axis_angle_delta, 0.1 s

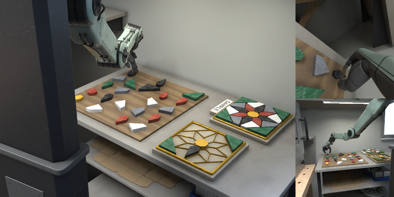R 817 270 52, 30 -17 -94, 50 87 0, 28, tips 19 23 149, 19 89 150, 8 52 89, -14 48 80. Base. Camera -711 -634 821, 78 41 -47, 47 -88 1

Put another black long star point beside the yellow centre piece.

position: -0.1 0.0 -0.7; gripper: 2.5; thumb: 0.0 0.4 0.0; index: 0.0 -0.3 0.0; middle: 0.0 0.0 0.0; ring: 0.0 0.0 0.0
base: 0.0 0.0 0.0
